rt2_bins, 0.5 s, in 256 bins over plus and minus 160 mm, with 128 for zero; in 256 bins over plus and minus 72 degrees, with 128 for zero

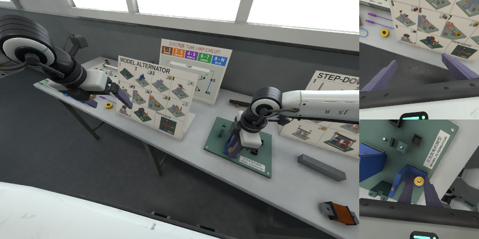R 423 -146 39, 1 0 -100, -100 -3 -1, 27. L 429 342 192, 41 7 -91, 18 -98 0, 128. Base. Head 12 48. Camera 147 17 495, 65 14 -75, 21 -98 0

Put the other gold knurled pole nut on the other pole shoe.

0 128 128 134 128 128 128 179 128 128 128 128 128 128 0 128 128 128 128 128
